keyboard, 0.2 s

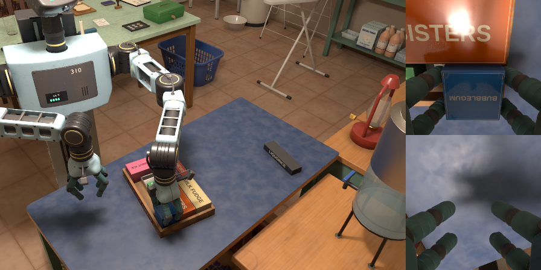R -287 799 733, 0 100 0, -96 0 -27, 34, tips 18 -25 132, 19 25 131, -19 25 131, -19 -25 131. L -65 855 709, 2 100 -1, 52 -2 -86, 48, tips 19 32 130, 19 -32 131, -19 -32 131, -19 32 131. Base. Camera 913, 3 62 78, 100 -5 0

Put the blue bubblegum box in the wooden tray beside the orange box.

R> x1 L> f7 s1 x15
